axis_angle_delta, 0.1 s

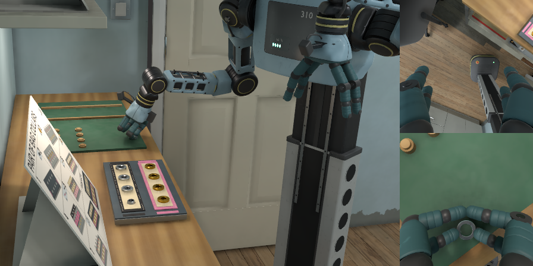R 284 -494 872, 18 -38 -91, -90 -43 0, 0, tips 19 -7 108, 19 7 108, -19 18 108, -19 -18 108. L 431 289 1209, 0 0 -100, 0 -100 0, 112, tips 19 66 131, 19 -66 131, -19 -66 131, -19 66 131. Base. Camera 1326 813 1494, -68 -65 -34, -70 71 5

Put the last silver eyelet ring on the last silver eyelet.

right position: 0.0 0.0 0.3; thumb: 0.0 0.1 0.0; index: 0.0 -0.2 -0.1; middle: 0.0 -0.3 -0.1; ring: 0.0 0.3 -0.1
left position: 0.0 0.0 0.0
base: 0.0 0.0 0.0
